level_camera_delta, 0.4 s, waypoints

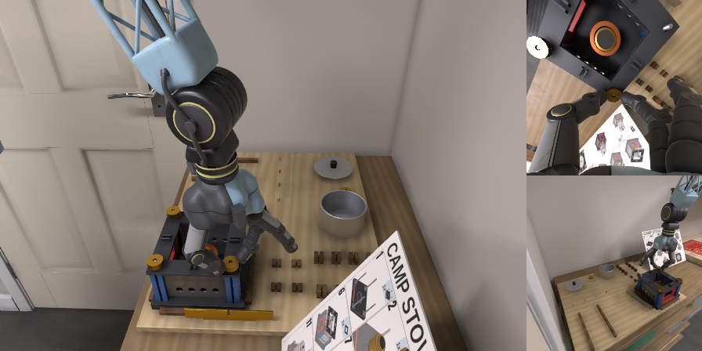R -65 495 461, 3 100 2, 86 -4 51, 20, tips 0 -24 176, 30 96 176, 0 20 178, -30 100 175. Base. Camera 634, -1 58 81, 100 2 0

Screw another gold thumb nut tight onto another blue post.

R500498501500597500485t500510496i500498500m500485494r500500500 B500500500
